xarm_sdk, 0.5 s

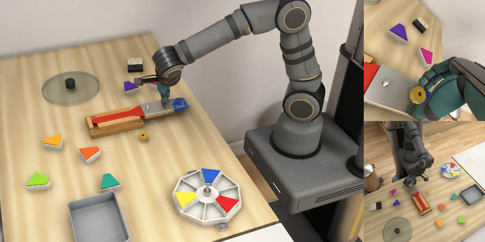R 403 -176 52, 1 1 -100, -33 -95 -1, 37, tips 13 15 104, 18 64 105, 4 64 105. Base. Camera 733 853 843, -27 -73 -63, -94 35 0
arm.set_servo_cartesian([402.5, -175.7, 52.2, -179.4, -0.1, -19.0])
arm.set_gripper_position(385)
arm.move_thumb(12.8, 14.9, 104.1)
arm.move_index(18.3, 64.3, 105.3)
arm.move_middle(3.6, 63.8, 104.9)
base.move(0.0, 0.0, 0.0)

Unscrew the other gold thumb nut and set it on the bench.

arm.set_servo_cartesian([401.7, -176.2, 51.8, -180.2, 0.0, -54.4])
arm.set_gripper_position(68)
arm.move_thumb(13.7, 30.2, 102.4)
arm.move_index(17.6, 52.2, 103.6)
arm.move_middle(3.6, 55.5, 104.1)
